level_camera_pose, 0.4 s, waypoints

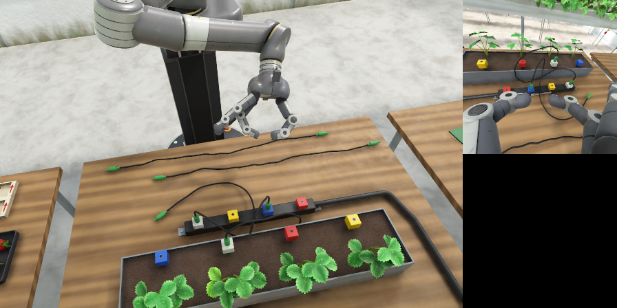R 59 587 529, -12 53 -84, -99 -13 6, 29, tips 0 -27 157, 30 124 157, 0 25 160, -30 125 157. Base. Camera 1621, -4 78 63, 100 5 0
R515647382488553416401487506029t500500500i500500500m500500500r500500500 B500500500

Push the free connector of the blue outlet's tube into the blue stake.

R496641382498568426410467472029
